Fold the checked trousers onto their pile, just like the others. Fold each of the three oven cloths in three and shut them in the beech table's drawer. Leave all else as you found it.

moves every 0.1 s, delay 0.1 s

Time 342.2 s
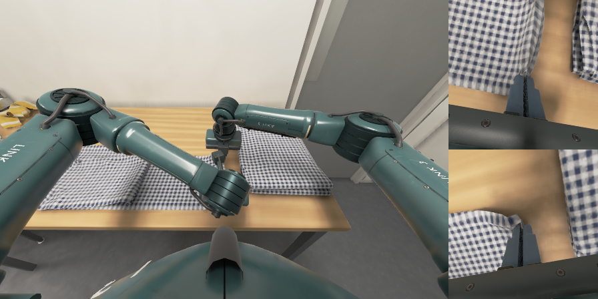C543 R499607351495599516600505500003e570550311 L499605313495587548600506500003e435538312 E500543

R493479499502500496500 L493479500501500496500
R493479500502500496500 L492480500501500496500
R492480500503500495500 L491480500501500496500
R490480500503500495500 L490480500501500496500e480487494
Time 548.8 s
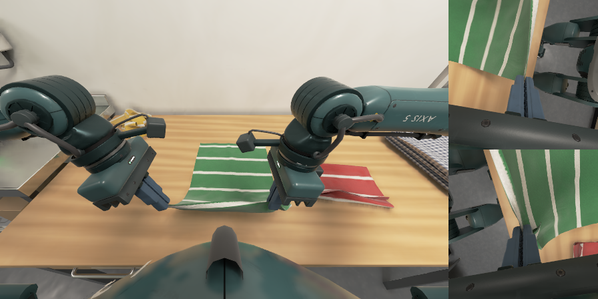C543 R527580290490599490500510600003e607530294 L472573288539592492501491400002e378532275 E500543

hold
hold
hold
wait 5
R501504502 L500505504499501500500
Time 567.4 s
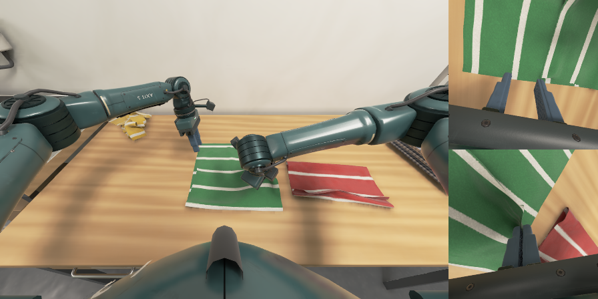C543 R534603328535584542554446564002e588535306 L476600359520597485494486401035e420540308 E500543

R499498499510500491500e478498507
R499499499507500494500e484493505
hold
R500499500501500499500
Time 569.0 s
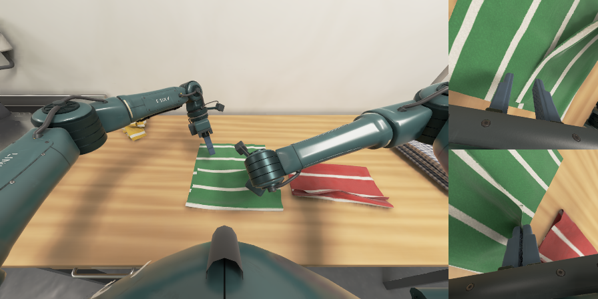C543 R535602326526581553556443560002e590532305 L490602355529591471526463411030e430544311 E500543

R501498498499498509500 L522502494490485499500
R501498497499497508500 L522502494490485499500
R501498498500497508500 L521502494490485499500
R502498498500498509500 L521502494490485499500
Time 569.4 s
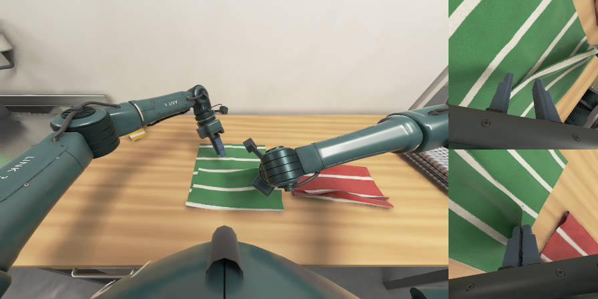C543 R535601325513584553560451563002e599533301 L499603353538586465544450426030e435547311 E500543

R502498497499498509500 L521503495490485499500
R501498497499498509500 L522502495490485499500
R501498498499498508500 L521502495491486500500
R501498498499498506500 L517502496493489500500
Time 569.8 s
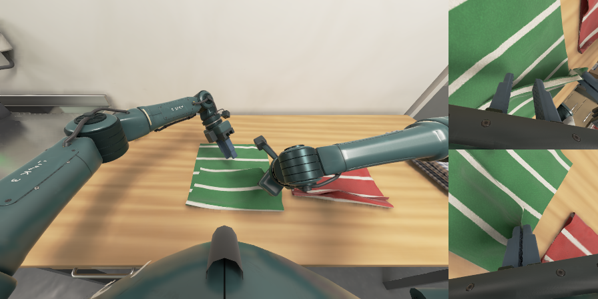C543 R536600324500585553565460565002e607534295 L509604351548579462558439446030e438550311 E500543

R501499498500498505500 L512501498495492499500
R500500499 L506500499497496499500
hold
hold
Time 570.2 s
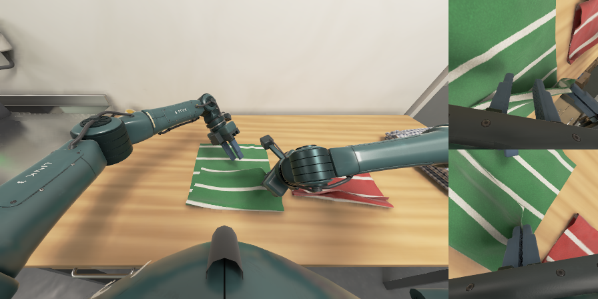C543 R536600323494585552565464566002e612535291 L513604350552576462562436456030e440552311 E500543

hold
R500501503500501497500 L497500503
R500502506501502493500e484496513 L495500506
R500504509503503490500e477495518 L494500508
R501505510503504488500 L493500509
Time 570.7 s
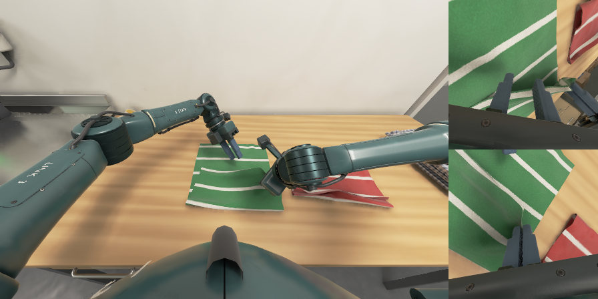C543 R536600325499585553564460565002e609534293 L512604351552577462562436455030e440552311 E500543

R501506510503504487500 L494500508501500500500
R501507510503505486500 L496500507
R501508509502504487500 L497500504
R501509508500504488500 L499500502
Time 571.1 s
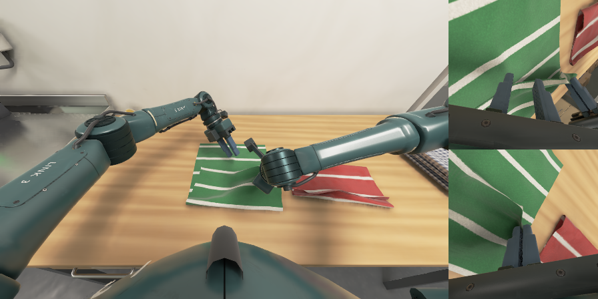C543 R537603329518581556559445559002e597533301 L509604354552577462562436455030e442552311 E500543

R502510507499504489500
R501510506497504489500
R501511505496503491500
R501511502496503493500
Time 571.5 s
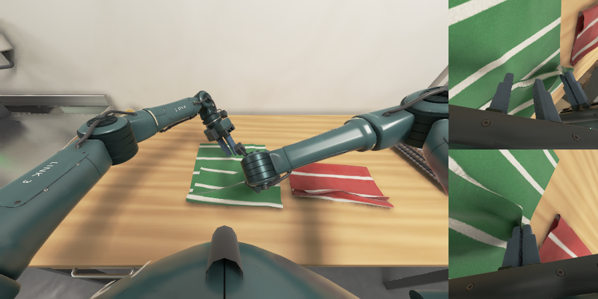C543 R537607332535577554552436557002e587535307 L509604355552577462562436455030e443551311 E500543

R499511499495502497500
R496511496494501502500
R496510495495500504500
R497507495497500503500
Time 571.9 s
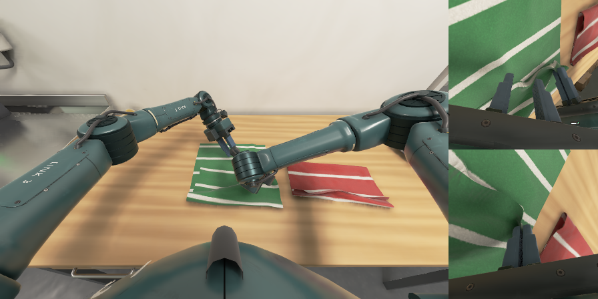C543 R537612332540579547551438560002e583538308 L509604355552577462562436455030e443551311 E500543

R498503497498500502500
hold
hold
hold
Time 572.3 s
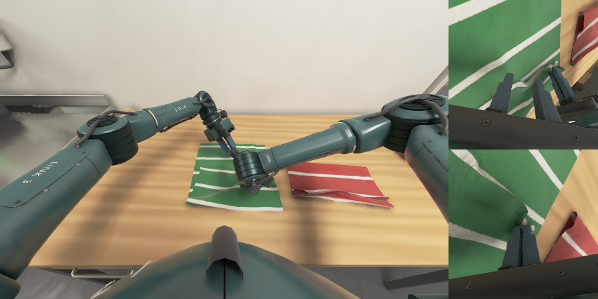C543 R536613331538582544553442563002e584539308 L509604355552577462562436455030e443551311 E500543

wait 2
R501499502497499503518
R502498503493499507500
R504498504490499509500 L500500500
R504499504488500510500
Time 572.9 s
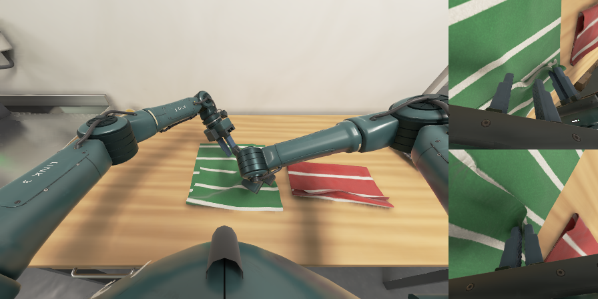C543 R536613332533585540555448566011e588539307 L509604355552577462562436455030e443551311 E500543

R504500505487500511500
R505502506488500511500
R506502507489499510500
R507502508489499509500
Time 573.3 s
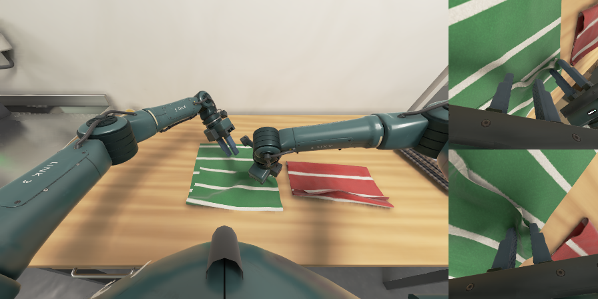C543 R538613334519595524561470573020e597539302 L509604355552577462562436455030e443552311 E500543

R508502510490500508500
R509502511492500506500
R509500511493500505500
R509498510494500505500
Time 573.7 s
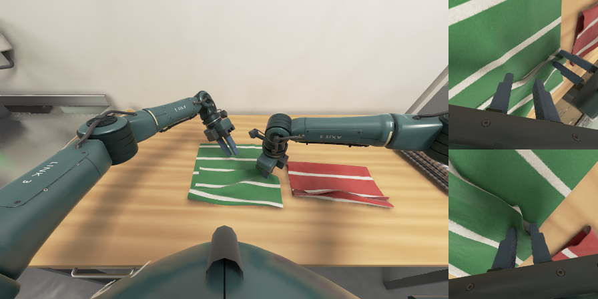C543 R541614338508599510563488576020e601540299 L509604355552577462562436455030e443552311 E500543

R508494510495500505500
R507491509496500504500e503496499
R504494505497500502500e502496499
Re501498500
